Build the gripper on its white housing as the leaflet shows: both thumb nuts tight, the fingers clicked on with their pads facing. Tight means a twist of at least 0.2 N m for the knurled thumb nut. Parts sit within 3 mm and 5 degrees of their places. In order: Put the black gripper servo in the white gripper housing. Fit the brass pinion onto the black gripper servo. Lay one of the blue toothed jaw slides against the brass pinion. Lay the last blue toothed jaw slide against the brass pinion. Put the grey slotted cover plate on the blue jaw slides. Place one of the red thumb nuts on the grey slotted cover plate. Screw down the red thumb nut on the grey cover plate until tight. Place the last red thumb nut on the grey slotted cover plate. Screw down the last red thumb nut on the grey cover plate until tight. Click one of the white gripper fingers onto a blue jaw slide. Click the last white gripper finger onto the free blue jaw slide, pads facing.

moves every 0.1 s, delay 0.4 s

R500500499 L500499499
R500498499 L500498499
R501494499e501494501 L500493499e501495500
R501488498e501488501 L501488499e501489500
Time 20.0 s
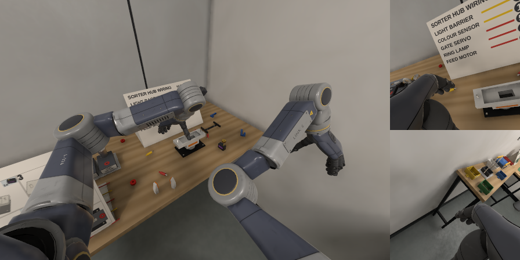C538 R597592333496599515586511450096t515488623i521606624m504606625r487607622l472604602e522578297 L481593369511599511583497444096t515512623i521394624m504394625r487393622l472396602e426559325

R500483498e502484501 L501483498e501485501
R500478498e502480501 L500478498e501481501
R501476499e502478501 L500476498e501478500
R501477499e502478501 L500477499e501479500
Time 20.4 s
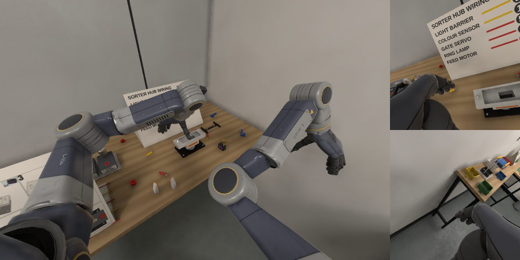C538 R597591333496599515586511450096t515488623i521606624m504606625r487607622l472604602e522577297 L481592370511599511583497444096t515512623i521394624m504394625r487393622l472396602e426558324

R500479499e501480500 L500479499e501480501
R500479499e501479500 L501478499e501479500
R500479498e501479500 L500478499e501479500
R500477498e501478501 L500477498e501478500
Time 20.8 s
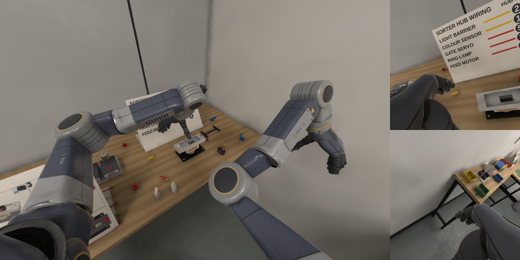C538 R597590333496599515586511450096t515488623i521606624m504606625r487607622l472604602e522577298 L481591370511599511583497444096t515512623i521394624m504394625r487393622l472396602e426558325

R500480499e501481501 L500481498e501481500
R501484499e501484500 L500484499e501485501
R501482499e501481500 L501481499e501482501
R500479499e501478500 L501478499e501479501
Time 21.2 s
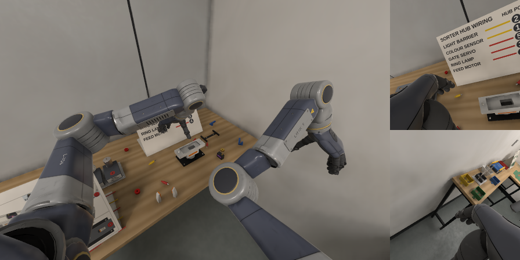C538 R597590333496599515586511450096t515488623i521606624m504606625r487607622l472604602e522577297 L481591369511599511583497444096t515512623i521394624m504394625r487393622l472396602e426558325

R500477498e501478501 L500477498e501478500
R500481498e501482501 L500481498e501482500
R500484498e501485500 L500484499e501485501
R501483499e501482500 L501482499e501483501
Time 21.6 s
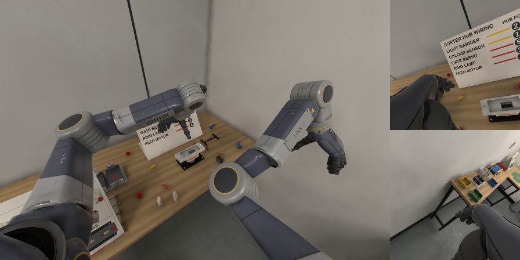C538 R597590333496599515586511450096t515488623i521606624m504606625r487607622l472604602e522577297 L481592369511599511583497444096t515512623i521394624m504394625r487393622l472396602e426558324

R501479499e501479501 L501478499e501479501
R500480498e501481501 L501480498e501481500
R500484498e501484500 L500484498e501485500
R501485499e501484500 L500485498e500484500
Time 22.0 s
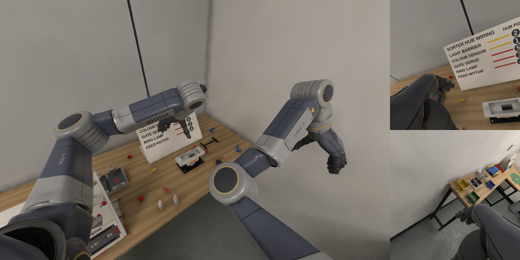C538 R597590333496599515586511450096t515488623i521606624m504606625r487607622l472604602e522577297 L481592370511599511583497444096t515512623i521394624m504394625r487393622l472396602e426558325

R501487499e501485500 L500487499e500485500
R500492498e500490499 L500492499e501491500
hold
hold
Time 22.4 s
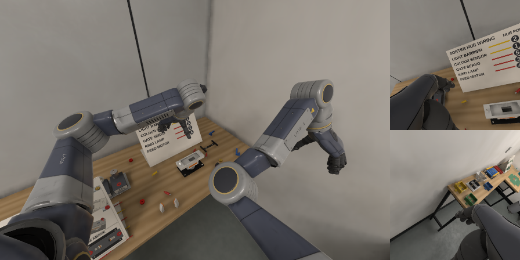C538 R597590333496599515586511450096t515488623i521606624m504606625r487607622l472604602e522577297 L481592369511599511583497444096t515512623i521394624m504394625r487393622l472396602e426558325

hold
hold
R501499499
L501498498 B502499503
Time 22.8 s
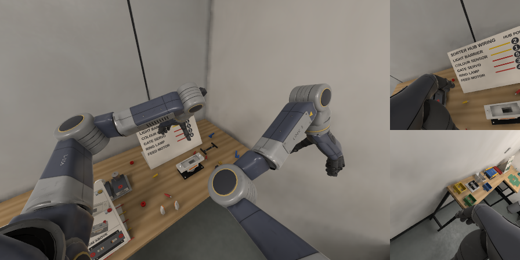C538 R597592333496599515586511450096t515488623i521606624m504606625r487607622l472604602e521578297 L481594369511599511583497444096t515512623i521394624m504394625r487393622l472396602e426560325

B509497513
B520494529
B531491544
B539489555
B543488561
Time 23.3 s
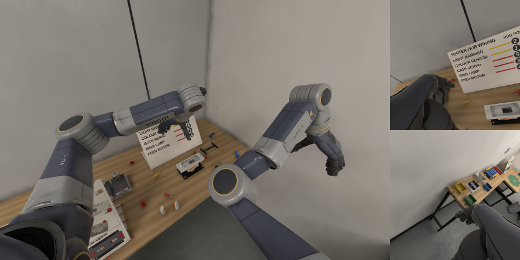C537 R597592333496599515586511450096t515488623i521606624m504606625r487607622l472604602e522578299 L481593370511599511583497444096t515512623i521394624m504394625r487393622l472396602e426559325

B543488562
B540489558
B534491549
B524493536
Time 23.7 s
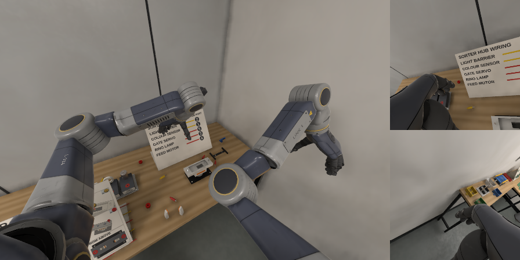C537 R597592334496599515586511450096t515488623i521606624m504606625r487607622l472604602e521578301 L481594370511599511583497444096t515512623i521394624m504394625r487393622l472396602e425559326

B513496520
hold
hold
hold
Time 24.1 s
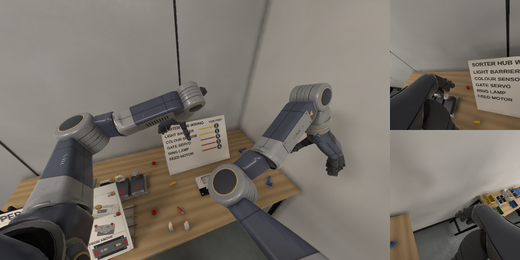C538 R597592332496599515586511450096t515488623i521606624m504606625r487607622l472604602e521578297 L481594369511599511583497444096t515512623i521394624m504394625r487393622l472396602e425559323

hold
hold
R501501501
Ri499500500m500493500r500499500
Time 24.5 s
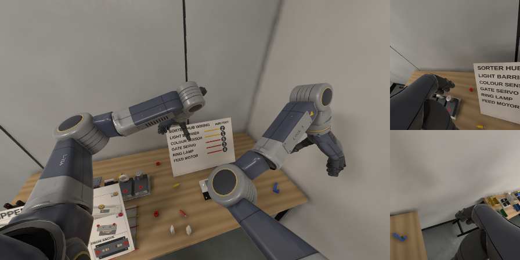C538 R597592333496599515586511450096t515488623i521606624m504606625r487607622l472604602e521578297 L481593369511599511583497444096t515512623i521394624m504394625r487393622l472396602e426559325

Ri497500500m500467494r500480501l501492504 L500498497
Ri495500500m501444473r501448487l503463506
Ri495500500m502449457r502437457l507439486
Rm501471460r502457447l506445457
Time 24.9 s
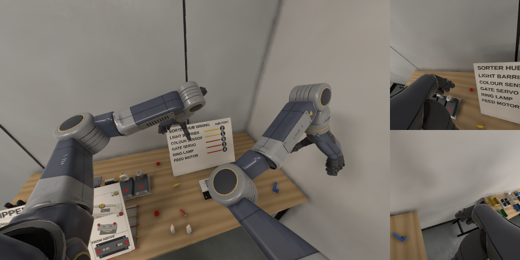C538 R597592333496599515586511450096t515488623i521606624m504606625r487607622l472604602e521578296 L481594369511599511583497444096t515512623i521394624m504394625r487393622l472396602e426559324

Rr502485460l504473453
Rr501498486l501496471
Rm501500494r500500498l500501493
Rr500500497l501500497
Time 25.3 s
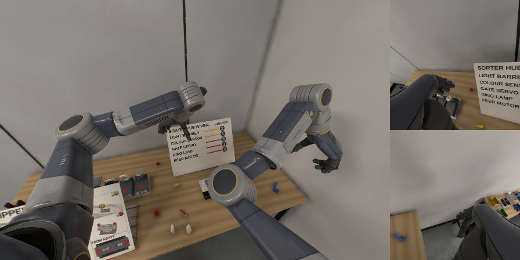C537 R597592333496599515586511450073t515488623i516605624m505547592r489545595l476552601e521578297 L481593369511599511583497444096t515512623i521394624m504394625r487393622l472396602e426559325

Rr500500498
R500499499r500500498
R500500501501499500500r500501499
R500501503502498499500r500501499
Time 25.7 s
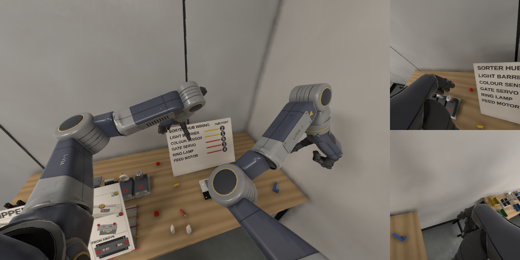C538 R597592333496599515586511450072t515488623i515605624m506544576r490539569l479539562e521578297 L481593369511599511583497444096t515512623i521394624m504394625r487393622l472396602e426559324

R499501506502497499500e502508499
R498501509503496499500e505510500
R497502512504494498500e505513499
R495503515505493498500e505515498
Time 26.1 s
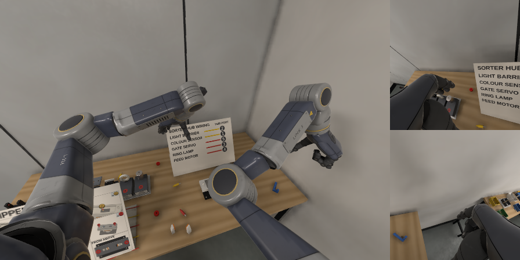C538 R597592334496599516586511451072t515488623i515605624m507544574r490540567l479539560e521578297 L481593369511599511583497444096t515512623i521394624m504394625r487393622l472396602e426559325

R493504518506492498500e505517497
R490505521507490498500e506518497
R487506523507487498500e506520495
R484507525506485498500e508522494
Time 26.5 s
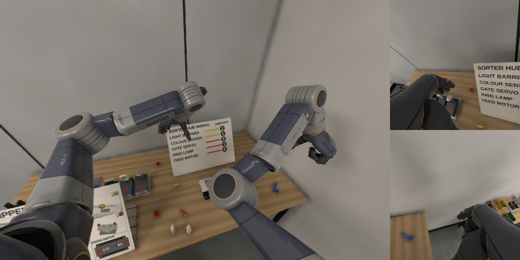C538 R595593339498598520590511458072t515488623i515605624m507544574r490540566l479539559e523584296 L481593369511599511583497444096t515512623i521394624m504394625r487393622l472396602e426559325

R479509526506484498500e509523493
R474512526506483499500e509525491
R470514526506480499500e511526490
R467517525505478500500e513526489
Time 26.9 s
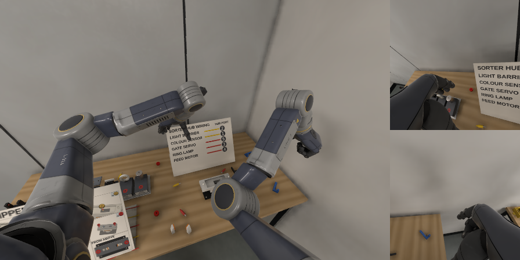C538 R590596350497596529596511475072t515488623i515605624m507544574r490540566l479539559e526593294 L481593369511599511583497444096t515512623i521394624m504394625r487393622l472396602e426559324

R463519522504477501500e515525489
R461521520503475501500e518524488
R462522516502473500500e521522489
R464522513502471500500e524520489
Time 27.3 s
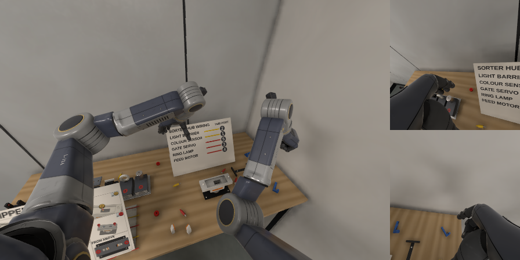C538 R578602363490593535599509505072t515488623i515605624m507544574r490540566l479539559e530604289 L481593369511599511583497444096t515512623i521394624m504394625r487393622l472396602e426559324

R468521510502470500500e527518491
R475518507502469499500e531514492
R482515505502468497500e535511494
R489512503503468496500e537508494
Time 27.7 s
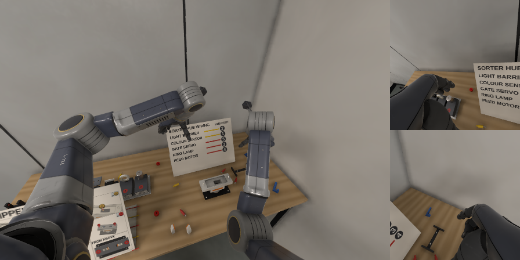C538 R560612371477592531590509543072t515488623i515605624m507544574r490540566l479539559e539614284 L481593369511599511583497444096t515512623i521394624m504394625r487393622l472396602e426559324

R494510501504469496500e539505494
R498507499505471496500e541502493
R501506497505473496500e541499493
R503506495505475496500e540496493
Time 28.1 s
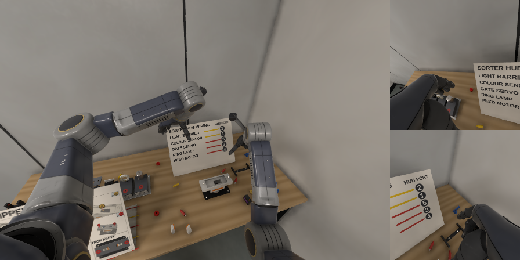C538 R549620375468593519560505580072t515488623i515605624m507544574r490540566l479539559e553620281 L481593369511599511583497444096t515512623i521394624m504394625r487393622l472396602e426559325

R506507493504478496500e539494492
R509509491503480496500e538492491
R512511489502483496500e537491489
R514514487501485497500e535490488
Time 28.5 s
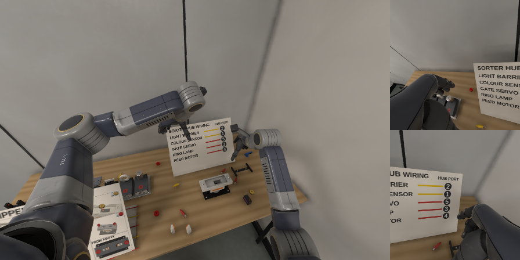C538 R547624374468594510521496598072t515488623i515605624m507544574r490540566l479539559e571620277 L481593369511599511583497444096t515512623i521394624m504394625r487393622l472396602e426559324

R516516485500487498500e532490486
R518519483499489499500e530491484
R518520481498490500500e527491484
R518520480498492501500e524491483
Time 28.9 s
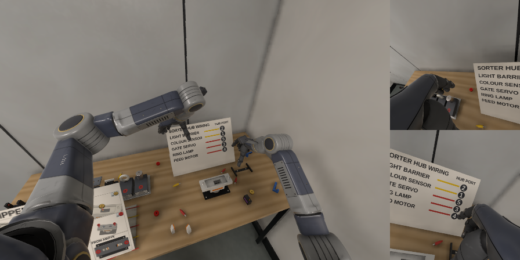C538 R551629370472596505492493599072t515488623i515605624m507544574r490540566l479539559e587616272 L481593369511599511583497444096t515512623i521394624m504394625r487393622l472396602e426559324

R518519480498494501500e522491483
R518519480497495502500e519491484
R516518481497496502500e516492485
R515516482498497502500e514493486
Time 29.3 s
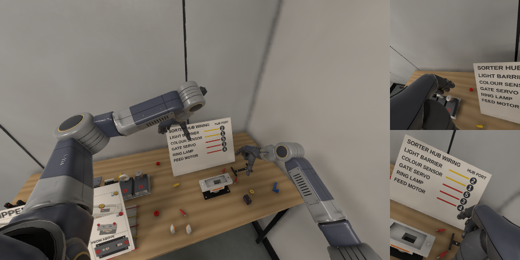C538 R558638362473596498475495597072t515488623i515605624m507544574r490540566l479539559e599613264 L481593369511599511583497444096t515512623i521394624m504394625r487393622l472396602e426559325

R514515483498498502500e512494487
R512513484498499502500e510494489
R510510486498500502500e507495491
R508508489498500501500e505496494
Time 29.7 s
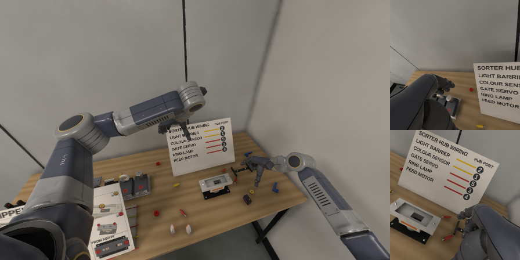C538 R566647354471595493469498595072t515488623i515605624m507544574r490540566l479539559e607610256 L481593369511599511583497444096t515512623i521394624m504394625r487393622l472396602e426559325

R505506492e504497497
R503503494e503498498
R501500497500500501500
hold
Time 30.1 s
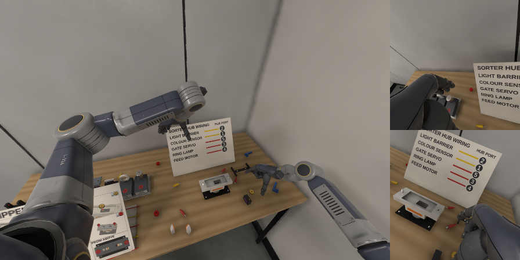C538 R571652347468594490467499595072t515488623i515605624m507544574r490540566l479539559e610608251 L481593369511599511583497444096t515512623i521394624m504394625r487393622l472396602e426559325

R499500499
hold
hold
hold
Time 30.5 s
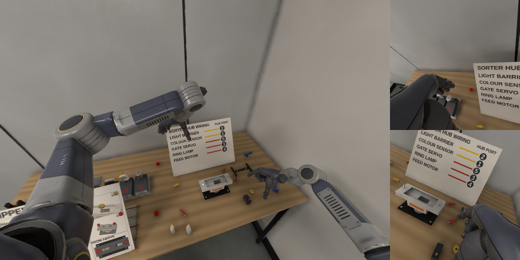C538 R573654345467594489467500595072t515488623i515605624m507544574r490540566l479539559e611607250 L481593369511599511583497444096t515512623i521394624m504394625r487393622l472396602e426559325

hold
R499498498
hold
R499499498
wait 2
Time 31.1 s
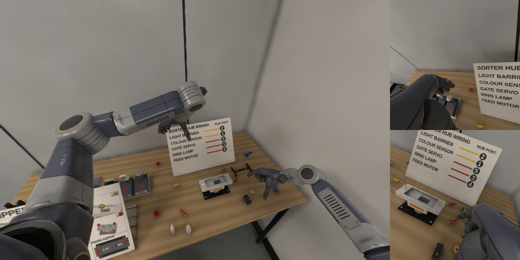C538 R572654345467594489467500594072t515488623i515605624m507544574r490540566l479539559e611607250 L481593369511599511583497444096t515512623i521394624m504394625r487393622l472396602e426559325

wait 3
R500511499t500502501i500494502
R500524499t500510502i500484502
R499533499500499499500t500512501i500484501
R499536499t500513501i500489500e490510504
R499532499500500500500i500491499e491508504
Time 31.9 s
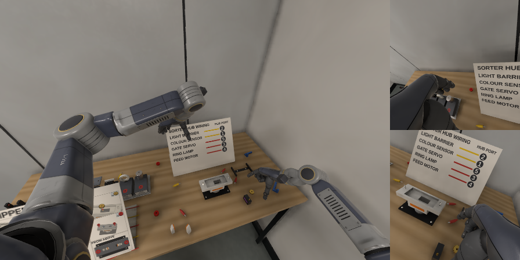C538 R572655345467594489467500594071t515488623i515604624m507544574r490540566l479539559e610608250 L481593369511599511583497444096t515512623i521394624m504394625r487393622l472396602e426559325

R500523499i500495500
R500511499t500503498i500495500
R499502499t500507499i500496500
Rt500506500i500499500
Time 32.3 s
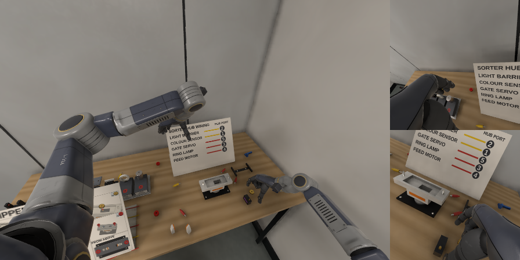C538 R572671345468594488466500594047t515503626i515587625m507544574r490540566l479539559e606613250 L481593369511599511583497444096t515512623i521394624m504394625r487393622l472396602e426559325

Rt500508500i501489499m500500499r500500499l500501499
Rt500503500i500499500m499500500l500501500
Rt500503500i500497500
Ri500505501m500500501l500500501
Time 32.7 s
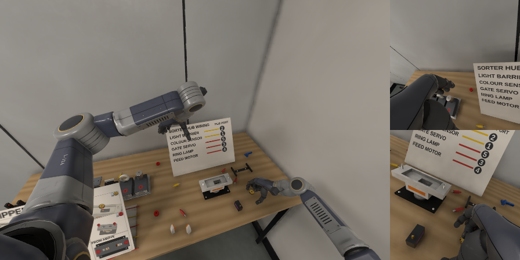C538 R572674345468594488467500594039t515509624i515581625m507544574r490540566l479539559e605614251 L481593369511599511583497444096t515512623i521394624m504394625r487393622l472396602e426559325

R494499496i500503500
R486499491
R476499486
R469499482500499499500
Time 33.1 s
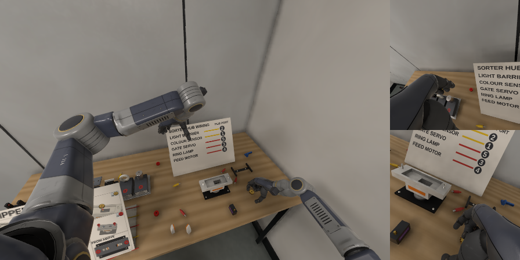C538 R572674345468594489467500594033t515513625i515578625m506544574r490540566l479540559e605614251 L481593369511599511583497444096t515512623i521394624m504394625r487393622l472396602e426559325

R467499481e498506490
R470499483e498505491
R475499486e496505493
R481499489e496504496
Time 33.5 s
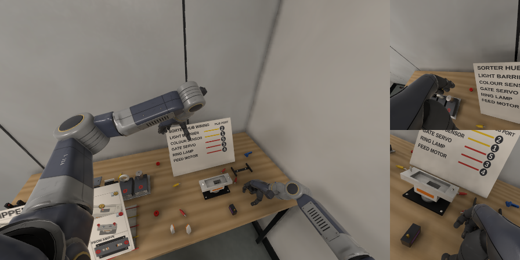C538 R563674340468594488466500594034t515513625i515581625m506544574r490540566l479539560e604617246 L481593369511599511583497444096t515512623i521394624m504394625r487393622l472396602e426559325

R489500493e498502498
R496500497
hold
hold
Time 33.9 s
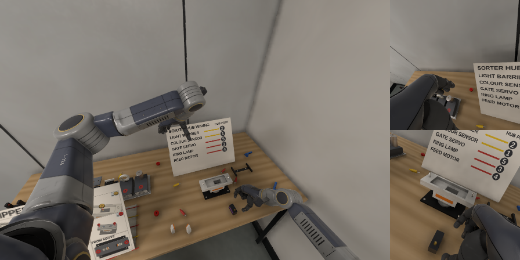C537 R552673334469594488466500594034t515513625i515581625m506544574r490540566l479539560e602619242 L481593370511599511583497444096t515512623i521394624m504394625r487393622l472396602e426559325

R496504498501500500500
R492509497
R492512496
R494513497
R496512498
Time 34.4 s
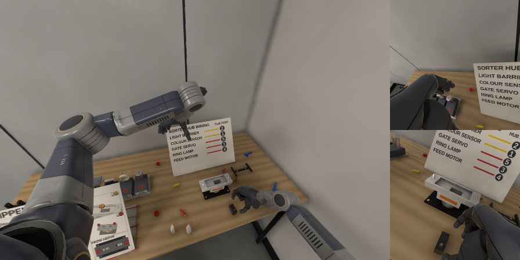C538 R550674333469594488466500594034t515513625i515581625m506544574r490540566l479539560e602620242 L481593370511599511583497444096t515512623i521394624m504394625r487393622l472396602e426559325

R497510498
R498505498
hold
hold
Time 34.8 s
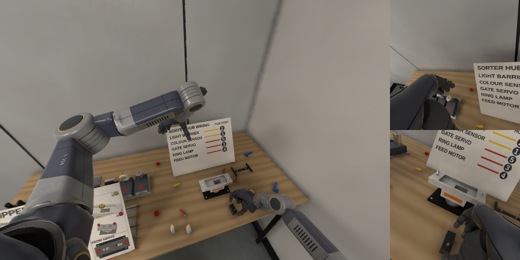C537 R548679332468594489466500594034t515513625i515581625m506544574r490540566l479539560e599622241 L481593370511599511583497444096t515512623i521394624m504394625r487393622l472396602e426559325

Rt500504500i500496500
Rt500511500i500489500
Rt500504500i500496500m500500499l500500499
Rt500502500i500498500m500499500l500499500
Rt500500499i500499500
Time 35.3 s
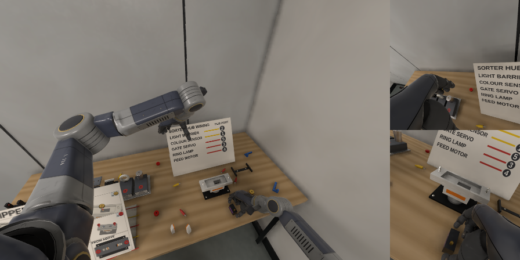C537 R547681332469594489466500594034t515513625i515581625m506544574r490540566l479539560e598623241 L481593370511599511583497444096t515512623i521394624m504394625r487393622l472396602e426559325

Rt500506499i500494499m500500499l500500499
Rt500509499i500490499m500500497r500500497l501500497
Rt499500500i499500500m500501500r500500501l501500500
Rt500504500i500496500r500500501
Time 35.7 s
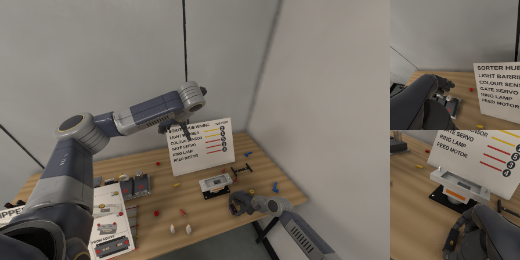C538 R547681332469594489466500594023t515520624i515573625m506543574r490540566l478539559e598623241 L481593370511599511583497444096t515512623i521394624m504394625r487393622l472396602e426559325

Rt501508499i501492499m500500498r500501498l500501499
Rr500500497l501500497
Rt501510498i501490498l501500497
Rm500500497r500500497l501500498
Rm500500497l500500498
Rm500500497r500500497l500500498
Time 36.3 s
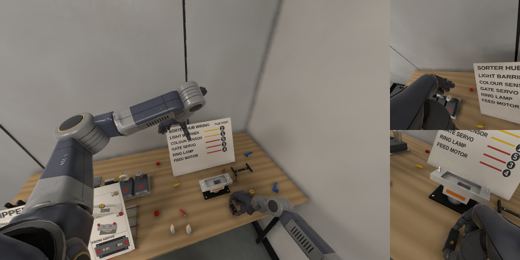C537 R547681332469594489466500594022t515521624i515572625m506544571r490541563l479539557e598623241 L481593370511599511583497444096t515512623i521394624m504394625r487393622l472396602e426559325

R500498499m500500497r500500497l500500498 L499499500
R499488500500502500500 L493499507e496493498
R498477502501505499500m500500497r500501498l500501498 L486500517e490486495
R494474506501512498500 L478500527e491479494
R491476511502520498500 L473499535e491485494
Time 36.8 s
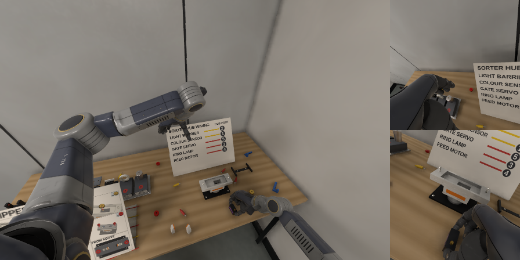C537 R547681332469594489466500594021t515521624i515572625m507543567r491540560l479539554e598623241 L481593370511599511583497444096t515512623i521394624m504394625r487393622l472396602e426559325

R489479514502524498500t500509498m500501498r499501499l500501499 L473499535e495495497
R489482515502526497500 L476499531e498500499
R489485515502527496500 L481499525
R490486514501527496500m500501500r500501499l500501499 L487500517
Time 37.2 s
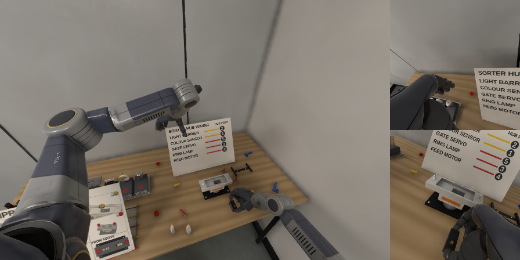C537 R545673335469595494479499598021t515521624i515572625m507544564r491541558l479540552e597624240 L474593379511599511583497444096t515512623i521394624m504394625r487393622l472396602e421552322

R490487514501527496500e479504526 L494500508
R489489515501527496500e485497535 L499499501
R489490515500527496500e485492542
R489489515500527496500e483488546
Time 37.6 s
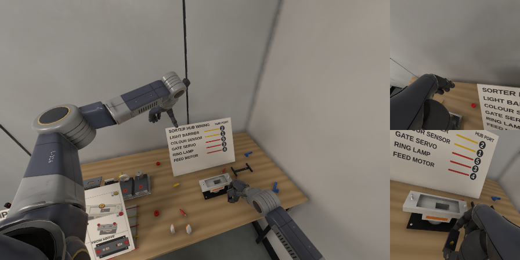C538 R541665342474596508519496598022t515521624i515571625m507545563r490542557l478541551e584631244 L465593393511599511583497444096t515512623i521394624m504394625r487393622l472396602e421552322

R489489516500527496500e479484548
R488489517500527497500e474481548
R488491516499526497500e468478545
R489493515499526497500e464477540 L500499498
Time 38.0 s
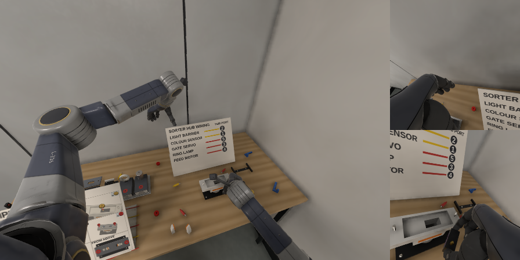C538 R537660350485597517556494582022t515521624i515571625m507545563r490542556l478542551e577628261 L464593394511599511583497444096t515512623i521394624m504394625r487393622l472396602e421552322

R490497513499523497500e464477532
R491502511498519498500
R495508507499513499500
R498513503500507499500
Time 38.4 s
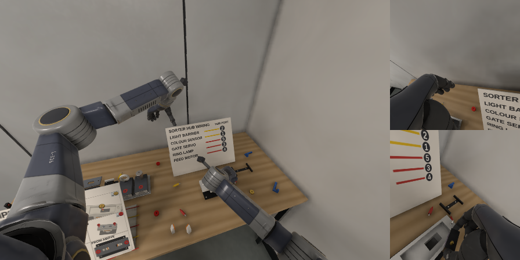C538 R533656357498598519584491553022t515521624i515571625m507545563r490542556l478542551e564619280 L464593394511599511583497444096t515512623i521394624m504394625r487393622l472396602e421552322

R500509500500503500500
R501502499
hold
hold
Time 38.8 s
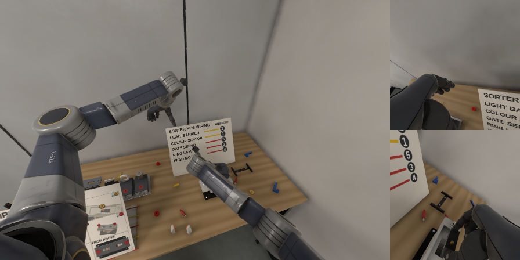C538 R530659362506598517595489530022t515521624i515571625m507545563r490542556l478542551e553614286 L464594394511599511583497444096t515512623i521394624m504394625r487393622l472396602e421553321

hold
hold
L501499497
hold
